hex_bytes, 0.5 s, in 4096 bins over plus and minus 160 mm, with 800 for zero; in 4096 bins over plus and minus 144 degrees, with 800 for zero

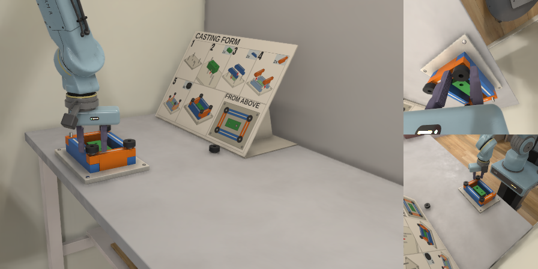R -247 319 855, 0 100 0, -98 0 -22, 36. Camera 390, 1 31 95, 100 -4 0

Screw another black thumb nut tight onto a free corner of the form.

8C87867FB800804473802
